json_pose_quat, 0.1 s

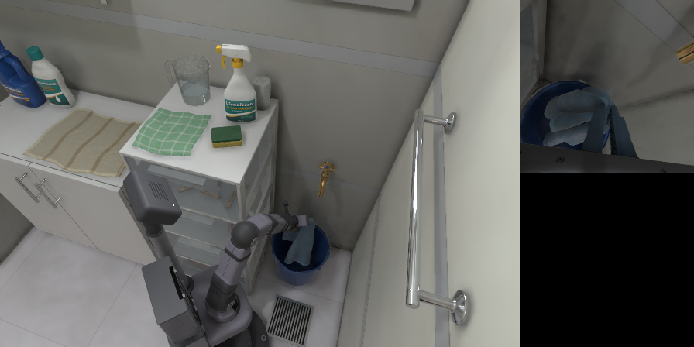R 566 215 567, 61 26 -75, 74 -53 42, 10. Camera 4 -448 1950, 28 57 -77, 89 -45 -1
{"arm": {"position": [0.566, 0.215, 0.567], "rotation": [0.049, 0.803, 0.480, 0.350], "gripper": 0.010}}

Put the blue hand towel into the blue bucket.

{"arm": {"position": [0.565, 0.215, 0.522], "rotation": [0.035, 0.820, 0.453, 0.347], "gripper": 0.007}}
